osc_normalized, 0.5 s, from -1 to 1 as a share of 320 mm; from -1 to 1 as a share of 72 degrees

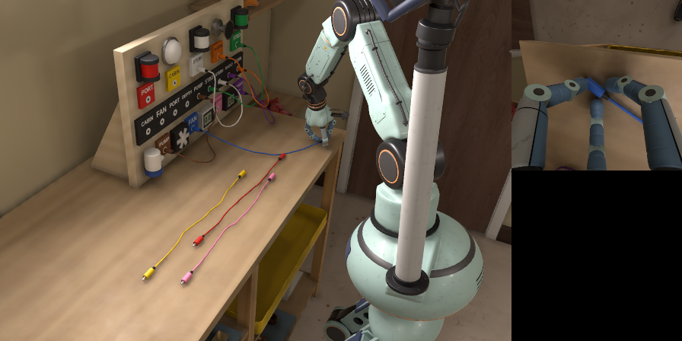R 309 -420 18, -15 -29 -94, 42 85 -33, 26, tips 0 -21 146, 18 10 146, -18 10 146. Base. Camera -103 1043 877, 34 -76 -56, -90 -44 4

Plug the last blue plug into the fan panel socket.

[-0.010, -0.015, -0.010, 0.000, 0.000, 0.000, 0.69, 0.000, 0.000, 0.000, -0.012, -0.007, 0.001, 0.012, -0.007, 0.002, 0.000, 0.000, 0.000]
